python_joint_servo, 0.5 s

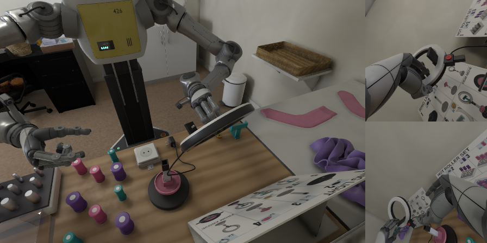R joints 59 71 -72 96 -122 -14 -67, 680 -151 1092, 15 98 -9, 99 -15 0, 40, tips 12 12 134, 16 90 136, 7 47 80, -11 43 71. L joints 37 52 -60 108 -43 -55 73, 714 199 1035, 86 21 -47, -51 44 -74, 20, tips 15 -32 134, 27 -67 135, 7 -68 136, -10 -74 131. Torso joints 749. Base. Camera 1039 -23 1405, -70 26 -66, 37 93 -3
right.servo_j([1.035, 1.232, -1.253, 1.676, -2.126, -0.237, -1.177])
right.gripper.move(0.040)
right.move_thumb(0.012, 0.012, 0.134)
right.move_index(0.016, 0.090, 0.136)
right.move_middle(0.007, 0.047, 0.080)
right.move_ring(-0.011, 0.043, 0.071)
left.servo_j([0.651, 0.899, -1.039, 1.887, -0.746, -0.956, 1.273])
left.gripper.move(0.020)
left.move_thumb(0.015, -0.032, 0.134)
left.move_index(0.027, -0.067, 0.135)
left.move_middle(0.007, -0.068, 0.136)
left.move_ring(-0.010, -0.074, 0.131)
torso.move(0.749)
base.move(0.000, 0.000, 0.000)

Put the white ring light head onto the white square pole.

right.servo_j([1.038, 1.234, -1.253, 1.679, -2.126, -0.236, -1.175])
right.move_thumb(0.013, 0.013, 0.134)
right.move_index(0.016, 0.089, 0.136)
right.move_ring(-0.011, 0.044, 0.071)
left.servo_j([0.696, 0.923, -1.060, 1.794, -1.082, -0.741, 1.421])
left.gripper.move(0.004)
left.move_thumb(0.020, -0.071, 0.116)
left.move_index(0.021, -0.044, 0.125)
left.move_middle(0.006, -0.055, 0.130)
left.move_ring(-0.011, -0.069, 0.130)
torso.move(0.747)
